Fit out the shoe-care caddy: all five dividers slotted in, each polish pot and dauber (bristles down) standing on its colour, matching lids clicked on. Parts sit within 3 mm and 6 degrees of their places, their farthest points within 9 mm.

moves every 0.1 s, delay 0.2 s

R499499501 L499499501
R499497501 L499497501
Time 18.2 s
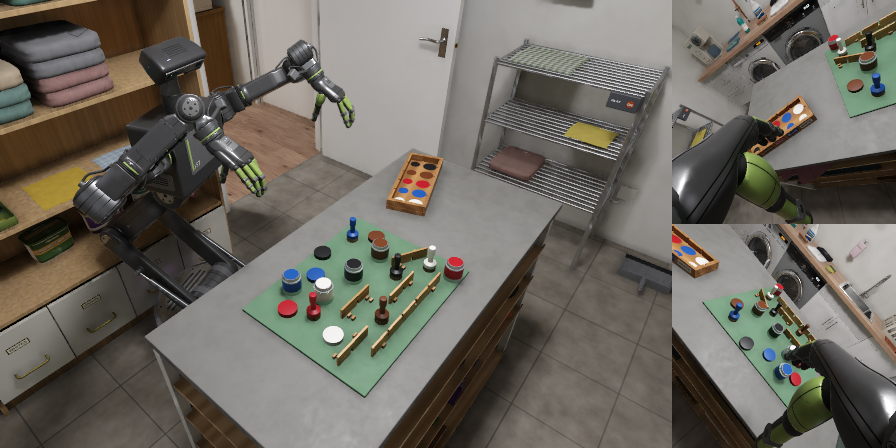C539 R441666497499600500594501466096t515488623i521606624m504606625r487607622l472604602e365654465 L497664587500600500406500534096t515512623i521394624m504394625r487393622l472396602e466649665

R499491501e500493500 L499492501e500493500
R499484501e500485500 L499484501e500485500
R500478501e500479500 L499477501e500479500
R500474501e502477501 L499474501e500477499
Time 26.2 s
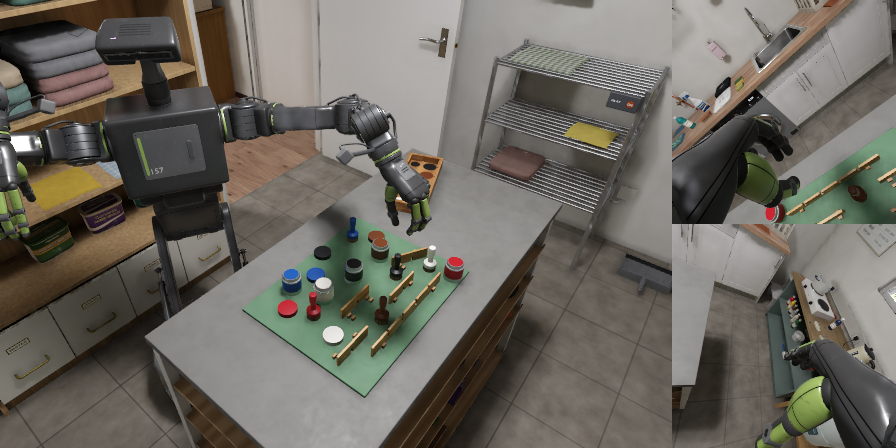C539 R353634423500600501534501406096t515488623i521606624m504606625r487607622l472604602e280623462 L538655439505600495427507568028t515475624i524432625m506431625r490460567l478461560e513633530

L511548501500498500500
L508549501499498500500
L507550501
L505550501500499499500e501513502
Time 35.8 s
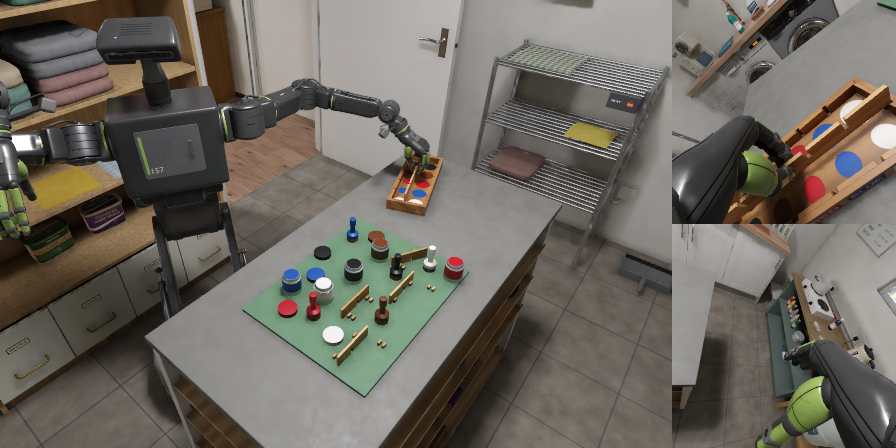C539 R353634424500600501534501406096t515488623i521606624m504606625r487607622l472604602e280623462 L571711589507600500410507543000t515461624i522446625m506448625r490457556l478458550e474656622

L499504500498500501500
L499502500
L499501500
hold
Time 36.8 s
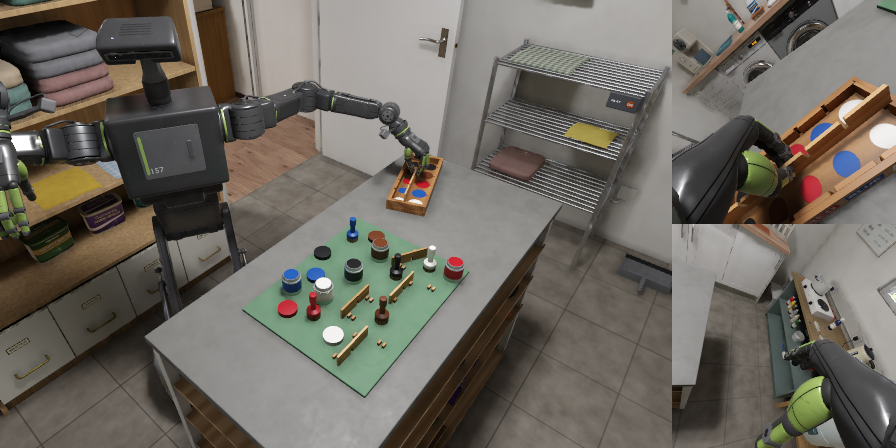C539 R353634424500600501534501406096t515488623i521606624m504606625r487607622l472604602e280623462 L571713589506600497410507543000t515461624i522446625m506447625r490457556l478458550e475658621

L499507499
L499507499
L499508499t503466482
L499508500
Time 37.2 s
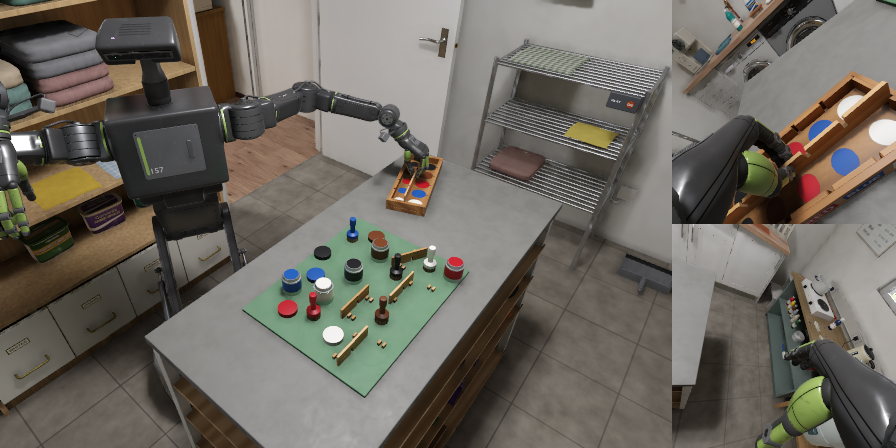C539 R353634424500600501534501406096t515488623i521606624m504606625r487607622l472604602e280623462 L571715589506600499410506543000t515461624i522446625m506447625r490457556l478458550e475658621

L500509500
L500509500
hold
hold
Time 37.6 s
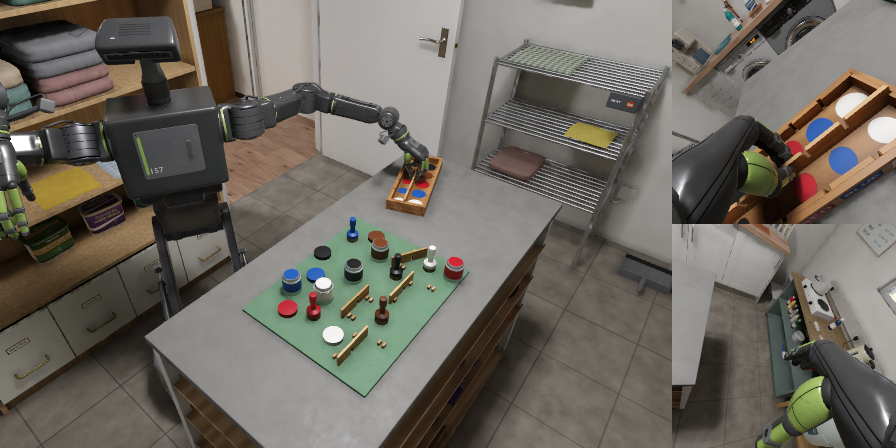C539 R353634424500600501534501406096t515488623i521606624m504606625r487607622l472604602e280623462 L571717589507600499410507543000t515461624i522446625m506448625r490457556l478458550e475659621

L500508501
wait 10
L499504500t501480492i499511496m499511495
L499500500t500498500i500501500m500501500
L500499499t500502500i500498500m500498500
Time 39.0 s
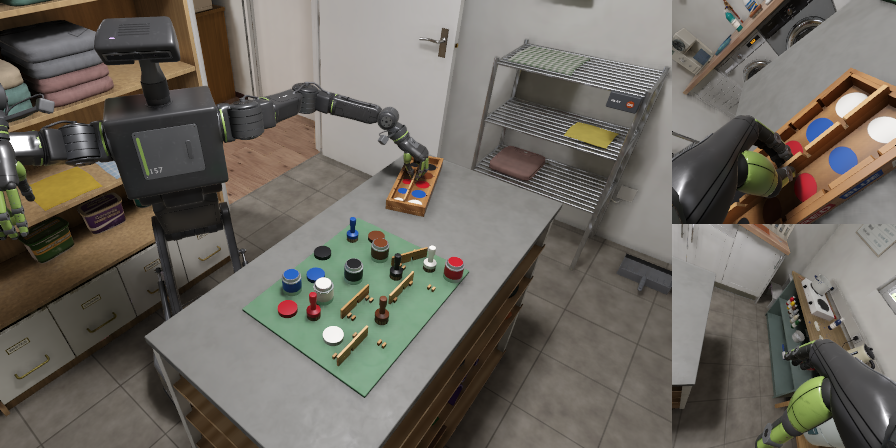C539 R352634424500600501534501406096t515488623i521606624m504606625r487607622l472604602e280623462 L571717589507600499410507543000t515461624i522446625m506447625r490457556l478458550e475659621

L500498499t500503500i500496500m500496500
L499493499t500508499i500491499m500490499r500501502l500501501
L499484499t500514500i500486500m500485500r500501504l500501503
L499470498t500511500i500489500m499488500r500502508l501502506
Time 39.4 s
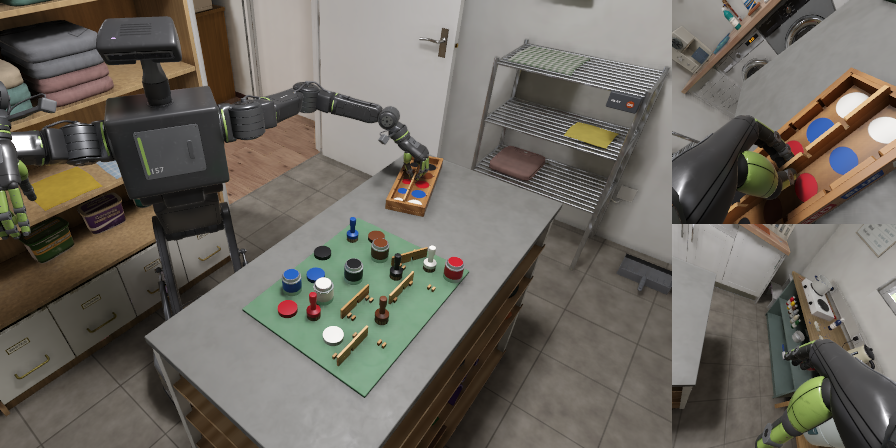C539 R353634424500600501534501406096t515488623i521606624m504606625r487607622l472604602e280623462 L571717589506600499410506543006t515464624i523443625m507444625r490457556l478458550e475658621

L499458494t500506500i500494500r500501506l501501504
L496457481500501499500i501499500m500499500
L492462466500502499500t500499500r500500502l500500502
L490474455500503500500r500500502e507487497
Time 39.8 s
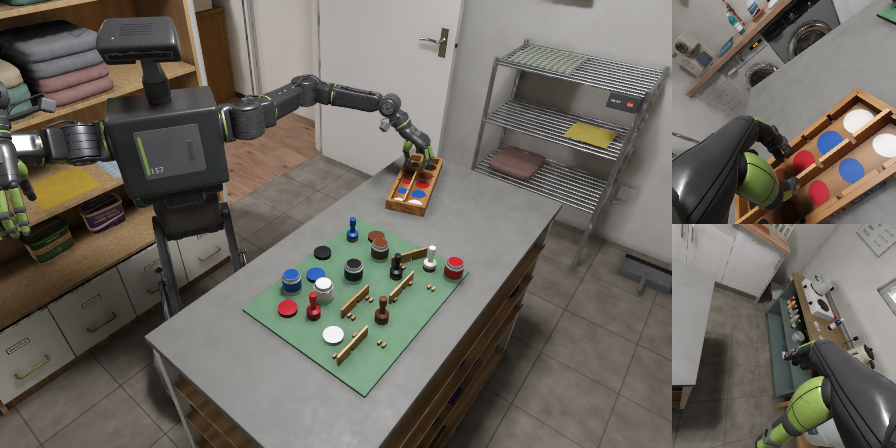C539 R353634424500600501534501406096t515488623i521606624m504606625r487607622l472604602e280623462 L571703587506600499410506543029t515475624i523431625m506431625r490459563l478460556e475653622

L489486449500503500500r500500502e509493494
L489494446499503500500r500500502l500500502e512495493
L489497446499503500500e517495490
L488500445500503500500e520497487
